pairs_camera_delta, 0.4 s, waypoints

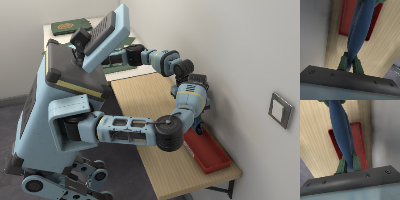R 203 101 1338, 5 83 55, 94 -22 26, 16. L 160 33 1443, 5 83 55, -93 23 -27, 16. Base. Camera 936, -5 -83 -55

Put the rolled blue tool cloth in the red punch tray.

R: position x=+0 y=+0 z=-2 rotation rx=+0.0 ry=+0.4 rz=+0.1 grip=-4 | L: position x=-1 y=-1 z=-1 rotation rx=+0.0 ry=+0.2 rz=-0.1 grip=-5 | base forward=+0 left=-15 turn_left=+0.0
